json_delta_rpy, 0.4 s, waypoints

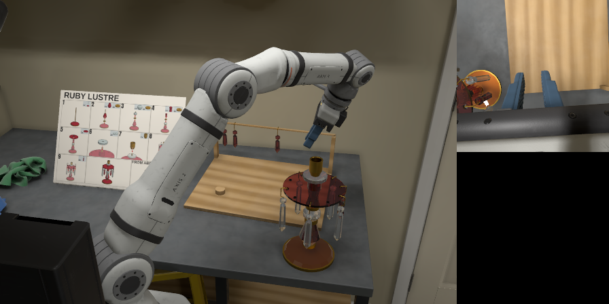R 551 -342 1055, 6 41 -91, 100 -8 3, 23. Camera -516 -348 1607, 85 18 -49, 20 -98 -2

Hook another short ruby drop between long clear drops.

{"arm": {"position": {"x": 100.8, "y": 118.0, "z": -23.2}, "rotation": {"roll": 4.8, "pitch": -0.1, "yaw": -25.6}}}
